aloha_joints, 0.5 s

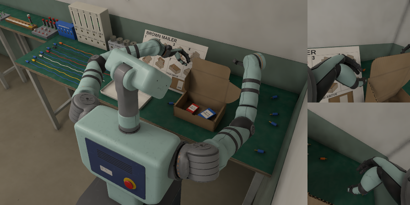R joints 69 24 -4 64 52 -103 65, 709 -226 220, 6 21 -98, 96 -29 0, 46, tips 13 10 105, 18 69 105, 3 68 105. L joints 81 53 -64 77 105 -40 63, 666 86 246, -2 -75 -67, -100 2 1, 18, tips 13 -25 104, 18 -55 104, 3 -57 105. Torso joints 236. Base. Camera -354 -361 1037, 60 40 -70, 51 -86 -5
[1.421, 0.922, -1.114, 1.343, 1.830, -0.702, 1.098, 0.23, 0.013, -0.025, 0.104, 0.018, -0.055, 0.104, 0.003, -0.057, 0.105, 1.208, 0.427, -0.063, 1.119, 0.902, -1.800, 1.137, 0.57, 0.013, 0.010, 0.105, 0.018, 0.069, 0.105, 0.003, 0.068, 0.105, 0.236, 0.000, 0.000, 0.000]

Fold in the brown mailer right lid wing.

[1.420, 0.810, -1.203, 1.330, 1.669, -0.559, 1.188, 0.16, 0.013, -0.028, 0.105, 0.018, -0.051, 0.105, 0.003, -0.053, 0.106, 1.151, 0.415, -0.076, 1.167, 0.876, -1.773, 1.150, 0.57, 0.013, 0.009, 0.104, 0.018, 0.069, 0.105, 0.003, 0.068, 0.105, 0.236, 0.000, 0.000, 0.000]
